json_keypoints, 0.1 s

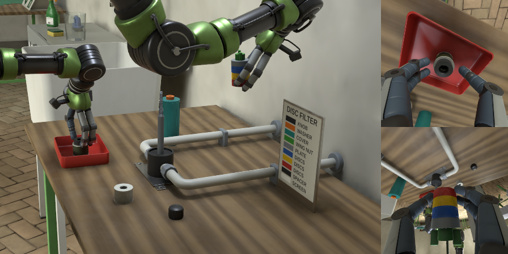R 585 -146 277, -37 32 -87, -64 -77 0, 37, tips 0 -27 145, 12 26 146, -12 26 146. L 361 264 53, 0 -2 -100, -3 100 -2, 55, tips 0 36 145, 12 -36 146, -12 -35 146. Base. Camera -310 -1112 594, 58 75 -32, 80 -60 3
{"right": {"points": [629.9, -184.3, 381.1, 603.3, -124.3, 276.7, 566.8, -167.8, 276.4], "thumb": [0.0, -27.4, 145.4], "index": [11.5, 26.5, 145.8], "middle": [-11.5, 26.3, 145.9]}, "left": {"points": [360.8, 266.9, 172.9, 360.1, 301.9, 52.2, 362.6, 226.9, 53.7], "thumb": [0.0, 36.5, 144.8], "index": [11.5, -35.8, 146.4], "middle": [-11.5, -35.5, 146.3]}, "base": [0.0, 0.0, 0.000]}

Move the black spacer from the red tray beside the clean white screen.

{"right": {"points": [630.0, -184.5, 381.4, 598.4, -130.4, 276.9, 571.9, -162.0, 276.7], "thumb": [0.0, -12.5, 141.3], "index": [11.5, 14.0, 142.4], "middle": [-11.5, 16.1, 143.2]}, "left": {"points": [360.7, 267.5, 171.4, 360.1, 302.8, 50.6, 362.8, 227.1, 52.2], "thumb": [0.0, 37.4, 144.8], "index": [11.5, -35.9, 146.4], "middle": [-11.5, -35.8, 146.3]}, "base": [0.1, -0.1, 0.000]}
